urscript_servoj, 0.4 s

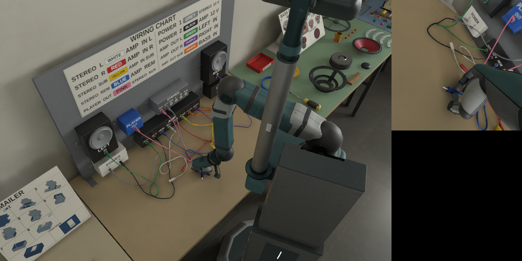R joints -86 70 116 -40 -7, 82 430 -3, 7 -6 -100, -2 100 -6, 3, tips 17 31 106, 19 55 107, 6 43 69. Torso joints 803. Base. Camera -711 147 1326, 60 23 -77, 36 -93 0
servoj([-1.4948, 1.2198, 2.0321, -0.7012, -0.1150])
rq_move(248)
set_thumb([0.017, 0.031, 0.106])
set_index([0.019, 0.055, 0.107])
set_middle([0.006, 0.043, 0.069])
set_torso([0.803])
set_base([0.000, 0.000, 0.0000])

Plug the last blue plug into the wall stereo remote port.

servoj([-1.4761, 1.2332, 2.0418, -0.7386, 0.1583])
rq_move(250)
set_index([0.019, 0.053, 0.107])
set_middle([0.006, 0.043, 0.070])
set_base([0.000, 0.000, -0.0004])
